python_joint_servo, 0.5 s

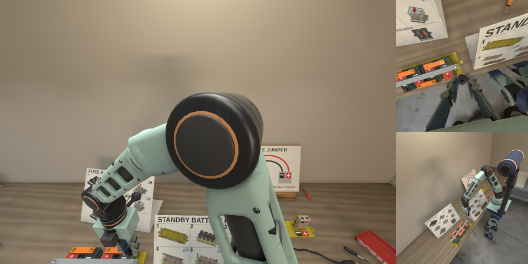R joints -38 22 26 114 -12 48 -107, 243 369 234, -1 -1 -100, -4 -100 1, 24. Torso joints 450. Base. Camera 12 135 798, 90 0 -44, 0 -100 0
arm.servo_j([-0.670, 0.376, 0.447, 1.993, -0.216, 0.831, -1.861])
arm.gripper.move(0.024)
torso.move(0.450)
base.move(0.000, 0.000, 0.000)

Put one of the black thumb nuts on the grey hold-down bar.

arm.servo_j([-0.762, 0.564, 0.404, 2.012, -0.362, 0.635, -1.803])
arm.gripper.move(0.013)
